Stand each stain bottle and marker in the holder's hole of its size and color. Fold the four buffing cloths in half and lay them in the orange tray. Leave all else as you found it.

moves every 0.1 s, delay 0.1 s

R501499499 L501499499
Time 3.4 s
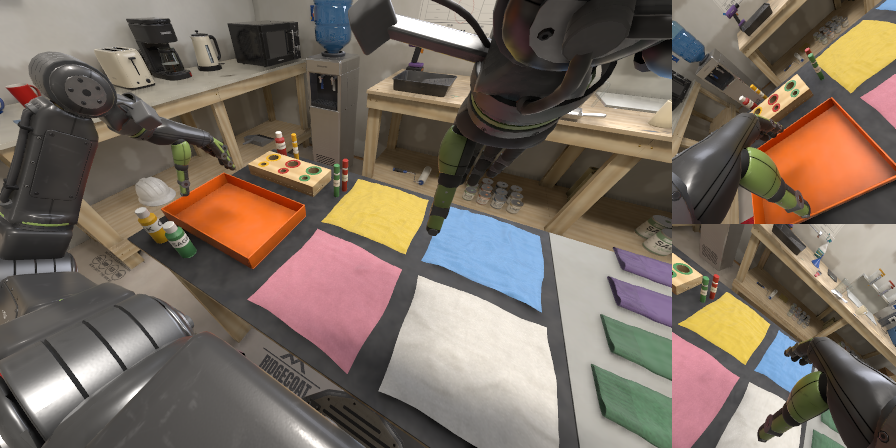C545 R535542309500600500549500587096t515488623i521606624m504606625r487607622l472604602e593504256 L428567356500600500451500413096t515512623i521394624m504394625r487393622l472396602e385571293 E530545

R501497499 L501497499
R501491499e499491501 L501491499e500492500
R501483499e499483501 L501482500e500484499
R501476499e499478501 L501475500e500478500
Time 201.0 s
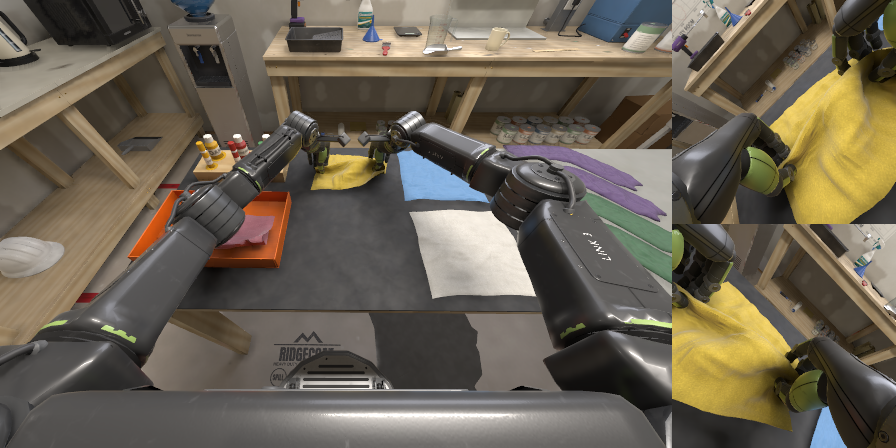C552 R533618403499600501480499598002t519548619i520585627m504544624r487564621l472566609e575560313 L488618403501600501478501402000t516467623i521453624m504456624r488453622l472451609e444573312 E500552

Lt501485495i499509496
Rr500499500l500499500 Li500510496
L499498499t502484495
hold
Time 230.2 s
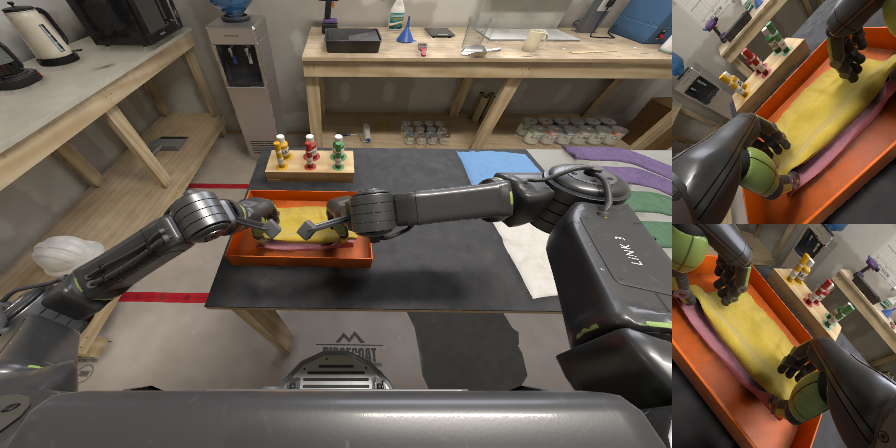C552 R501611334500600505467495594034t515522624i521570626m504571625r488572621l472573609e587558310 L458612333500600505478505403033t515477624i521430626m504429625r487430622l472425609e387589273 E500552

R501498498t500503500i500494500m500495500r500495500l500495500 L500499498t500496500i500506500m500505500r500506500l500504500
Rt500504500i500494500m500495500r500495500l500495500 L500499497t500496500i500507500m500505500r500506500l500505500
R501498498i500494500m500495500r500495500l500495500 L501499497501500500500t500495500i500506500m500505500r500506500l500505500
R501499498501500500500t500504500i500494500m500495500r500495500l500495500 Lt500495500i500507500m500505500r500506500l500505500
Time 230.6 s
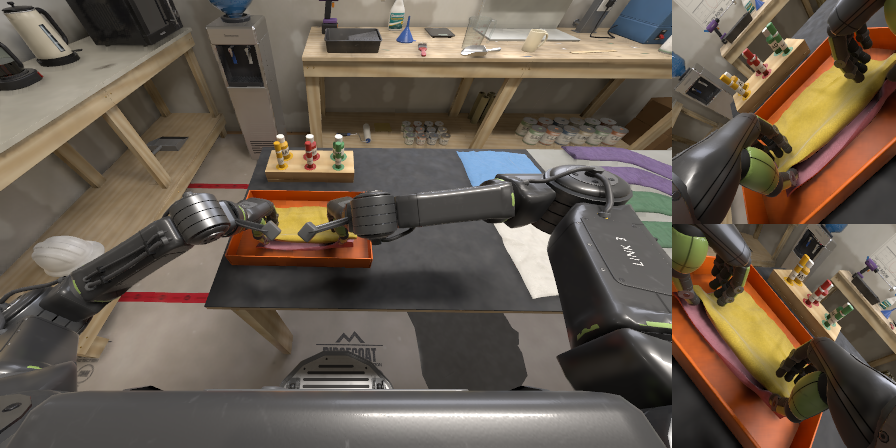C552 R501611333499600505467495594024t515526624i521563626m504565625r488566622l472567609e587558310 L458612332500600505478505403022t515473625i521437626m504435625r487437622l472430609e387589272 E500552

R501499497t500504500i500493500m500495500r500495500l500495500 L500499498501500500500t500495500i500507500m500505500r500506499l500506500
Rt499504500i500493500m500495500r500495500l500495500 L500499497t500495500i500507500m500505500r500506499l500506500
R501498498t499504500i500493499m500494500r500495500l500495500 L501499497501500500500t500495500i500507499m500505500r500506500l500506500
R501498498t500505500i500493499m500494500r500495500l500495500 L501499498t500495500i500507499m500505500r500505500l500506500
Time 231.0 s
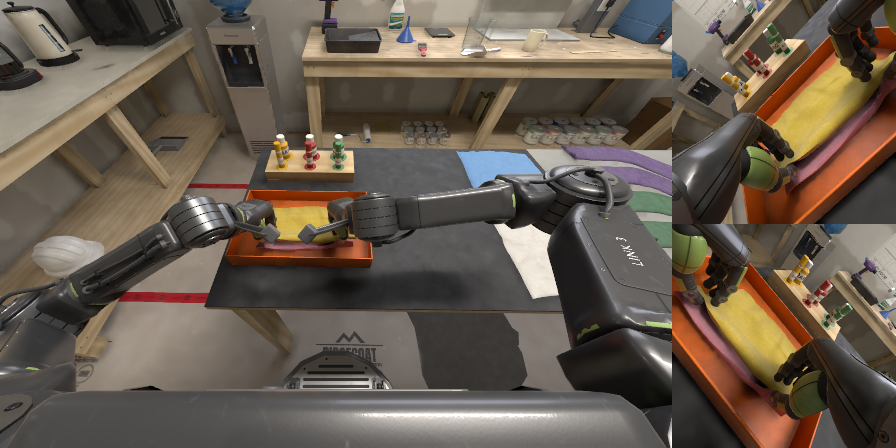C552 R501611333499600506467494594012t515530624i521555626m504559626r488559622l472561609e587559310 L457612331501600507478507403009t515467625i521445626m504441625r487444621l472437610e386589271 E500552

Rt500505500i500494499m500494500r500495500l500495500 Lt500495500i500506499m500505500r500505500l500506500
R501499498501500500500t500505500m500494500r500495500l501495500 L500499499501500500500t500495500m500505500r500505500l500506500
Rt500505500m500494499r500495500l501495500 Lt500494500m500506500l501506500
Rt500505500m500495500r500495500l500495500 Lt500493499m500506500l501506500
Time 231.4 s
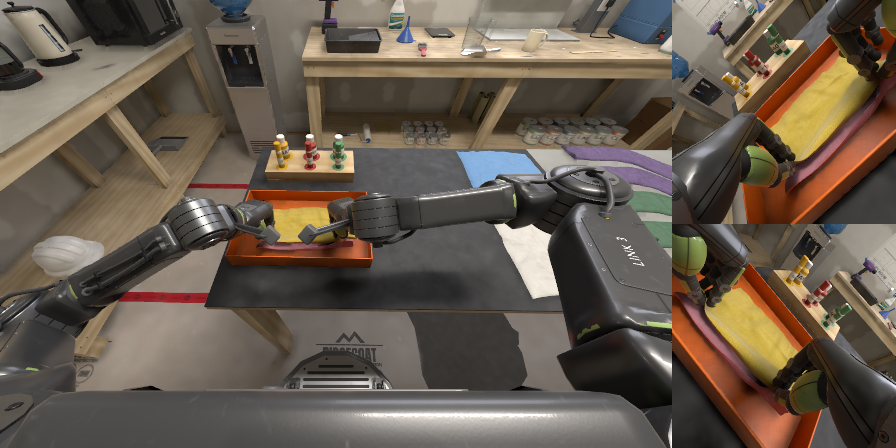C552 R502611332499600506467494594000t515536624i521548625m504552626r487553622l472554609e587558310 L457612331501600508478508403000t515463625i522450625m504447626r487451622l472445610e386589271 E500552

Rt500506500m500497500r500495500l500496500 L501498499t500492498i499504499m500502499
Rt500506500 Lt501484495i499508497m500503498
Rt500507499 L501499499t502476491i498512495m501505496
Rt500508499 Lt503475490i498514494m501506497
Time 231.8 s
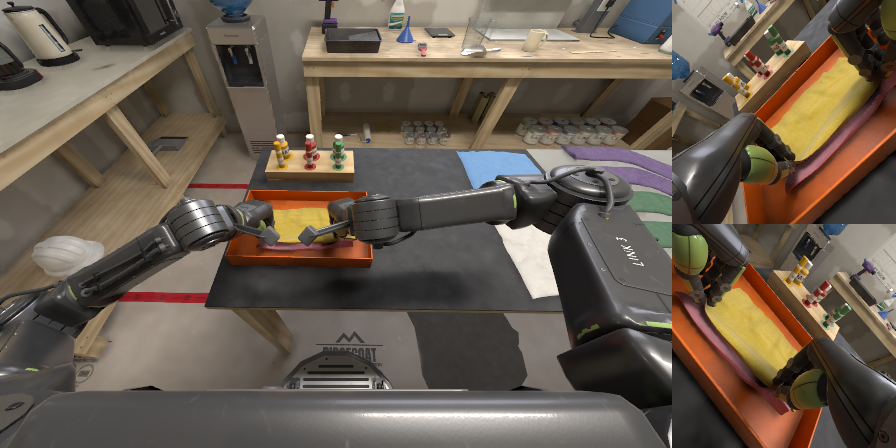C552 R502611332499600506467494594000t515539625i521549625m504547626r487547622l472549609e587559310 L457612331501600508478508403000t515462626i522450626m504449626r487453622l473450610e386589271 E500552

Rt501506498m500498499
Rt501511496i499494498m500496498
Rt502518493i498490496m500495497
Rt502523490i498487494m501493496
Ri498487495
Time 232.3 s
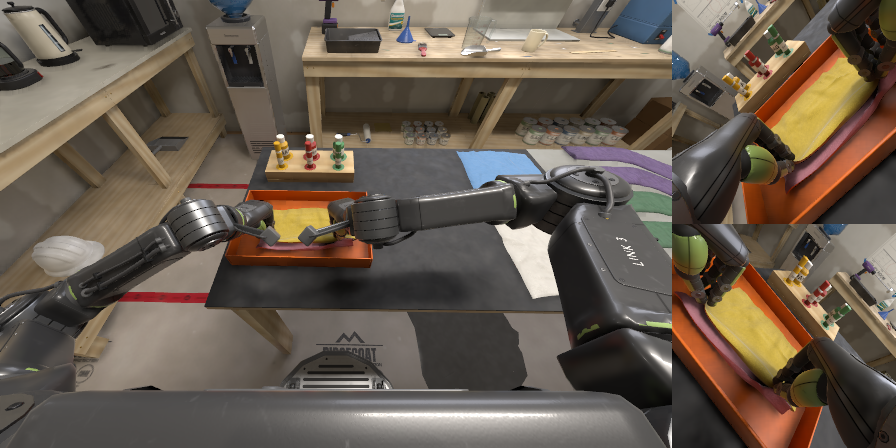C552 R502611332499600506467494594000t514542625i521550626m504547626r487547622l472549609e587559310 L457612331501600508478508403000t514461625i521449626m504449626r487453622l473451610e386589271 E500552

Rm501494497
hold
Rt504519492
hold
hold
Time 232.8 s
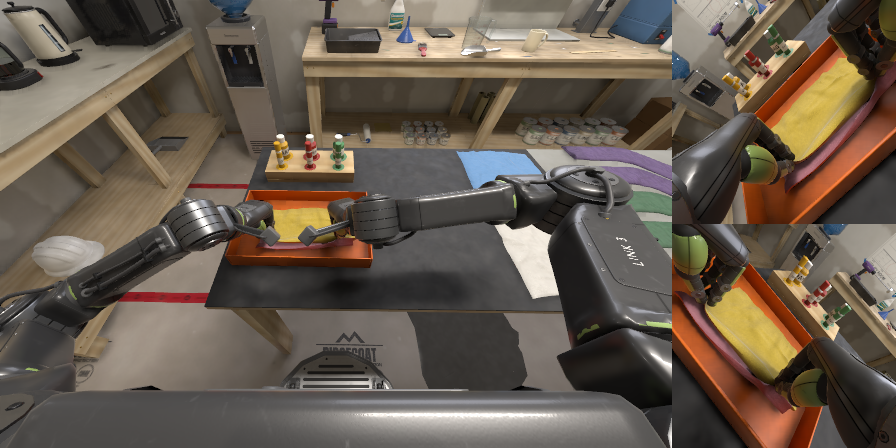C552 R502611332499600506467494594000t513544624i518551626m504546625r487547622l472549609e587559310 L457612331501600508478508403000t514461625i521449626m504449626r487453622l473451610e386589271 E500552

R500499498501500500500 L501499498501500500500
R500499496502500500500 L501499496502500500500
R501499494503500500500 L500499494503500500500
R501499493504500500500 L500499493504500500500
R501500491505500500500 L500500492506500501500
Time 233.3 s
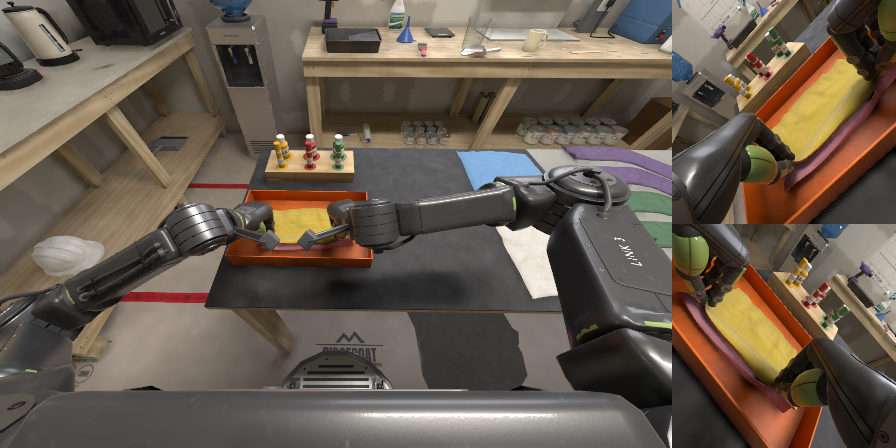C552 R502611331499600510467491594000t513544624i518551626m504546625r487547622l472549609e587559310 L457612330501599511478511403000t514461625i521450626m504449626r487453622l473451610e385589268 E500552

R500500491506500500500 L501500491506500500500
R500500492506500500500 L501499493505500500500
R500500494504500500500m501495497 L500499494504500500500
R501500495503500500500 L501499496503500500500e496497496
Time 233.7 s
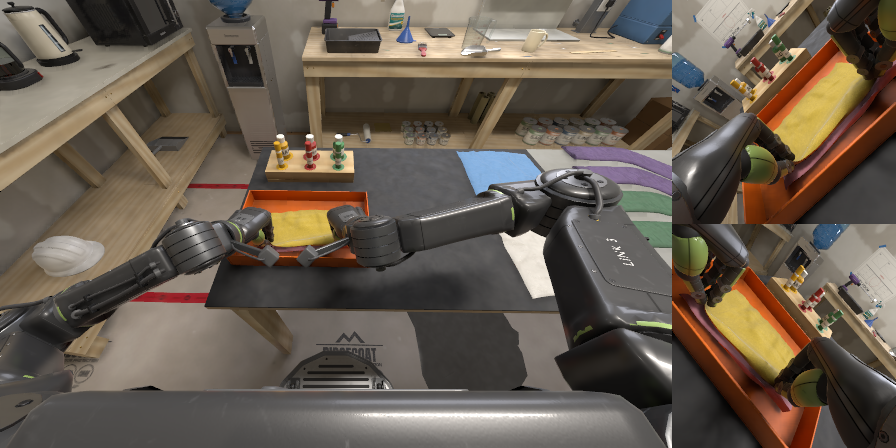C552 R501611328500598517467484593000t514544624i518552626m504546625r487547622l472549609e586560310 L457612327500598518478518404000t514461625i521450626m504450626r487453622l473451610e384590265 E500552

R501499496 L501499497502500500500
hold
Rt501499500i503498499m500502500r500502500l500501500
Ri503499500m500504500r500504500l500504500
